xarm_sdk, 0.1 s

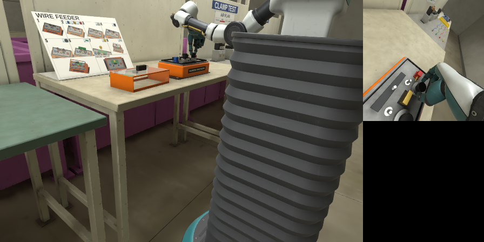R 568 -334 967, 0 1 -100, 9 -100 -1, 18, tips 13 24 125, 15 69 125, 7 45 62, -10 43 56, -22 42 51. Base. Camera -147 739 1089, 54 -75 -38, -80 -60 6
arm.set_servo_cartesian([568.5, -334.5, 966.5, -179.6, -0.1, 5.1])
arm.set_gripper_position(158)
arm.move_thumb(13.3, 24.4, 124.5)
arm.move_index(15.3, 69.1, 125.2)
arm.move_middle(6.8, 45.3, 62.5)
arm.move_ring(-10.3, 42.6, 56.3)
arm.move_little(-22.1, 41.7, 51.1)
base.move(0.0, 0.0, 0.0)

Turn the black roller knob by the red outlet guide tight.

arm.set_servo_cartesian([567.1, -334.6, 965.7, -179.6, 0.0, 34.6])
arm.set_gripper_position(161)
arm.move_thumb(13.5, 23.6, 124.5)
arm.move_index(15.3, 68.8, 125.2)
arm.move_middle(6.8, 44.3, 67.5)
arm.move_ring(-10.3, 41.6, 58.2)
arm.move_little(-21.1, 39.7, 53.1)
base.move(-0.1, 0.1, 0.0)
